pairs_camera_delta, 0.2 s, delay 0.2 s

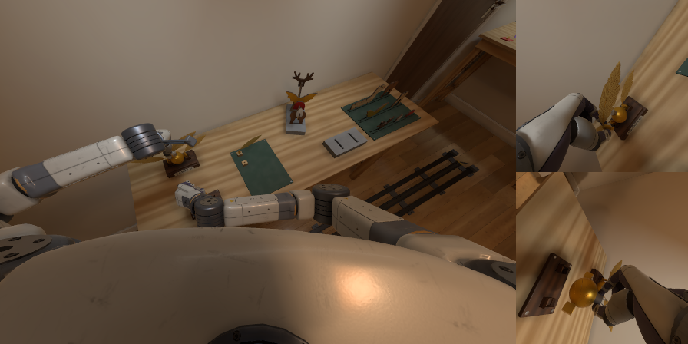R -218 67 623, 2 -28 96, -100 2 3, 6, tips 16 32 124, 15 62 125, 7 45 63, -10 43 56, -22 42 51. L -322 -66 626, -22 49 84, 23 86 -45, 0, tips 16 -36 124, 16 -58 125, 7 -45 63, -10 -43 56, -22 -41 51. Base. Head 3 62. Camera 718, 0 -47 -88

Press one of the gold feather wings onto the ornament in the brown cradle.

R: position x=-4 y=+19 z=+12 rotation rx=+12.3 ry=-9.7 rz=-14.3 grip=-6 thumb thumb_x=+1 thumb_y=+13 thumb_z=-4 index index_x=+2 index_y=-12 index_z=-4 middle middle_x=+0 middle_y=+0 middle_z=+0 ring ring_x=+0 ring_y=+0 ring_z=+0 little little_x=+0 little_y=+0 little_z=+0 | L: position x=+0 y=+0 z=+0 grip=-1 thumb thumb_x=+1 thumb_y=-10 thumb_z=-3 index index_x=+2 index_y=+12 index_z=-4 middle middle_x=+0 middle_y=+0 middle_z=+0 ring ring_x=+0 ring_y=+0 ring_z=+0 little little_x=+0 little_y=+0 little_z=+0 | base forward=+0 left=+0 turn_left=+0.0 | head pan=-0.1 tilt=-0.2
